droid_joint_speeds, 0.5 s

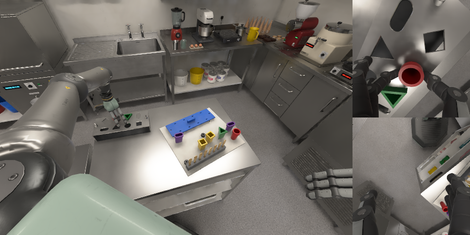R joints -17 129 29 136 -66 30 68, 378 -304 367, 0 0 -100, 0 100 0, 126, tips 0 -75 145, 23 74 147, 0 74 147, -23 74 147. L joints 82 51 -123 32 -64 31 -32, 516 651 86, -4 -3 -100, 37 93 -4, 40, tips 0 30 145, 23 -78 145, 0 -28 146, -23 -77 145. Torso joints 925. Base. Head 25 47. Camera 126 35 751, 61 29 -74, 43 -90 0

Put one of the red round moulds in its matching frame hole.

[0.00, 0.00, 0.00, 0.00, 0.00, 0.00, 0.00, 0.00, 0.000, 0.000, 0.000, 0.000, 0.000, 0.000, 0.000, 0.000, 0.000, 0.000, 0.000, 0.000, 0.00, 0.00, 0.00, 0.00, 0.00, 0.00, 0.00, 0.63, 0.000, 0.015, 0.002, 0.000, 0.000, 0.000, 0.000, -0.017, 0.003, 0.000, 0.000, 0.000, 0.000, 0.000, 0.000, 0.000, 0.00, 0.00]
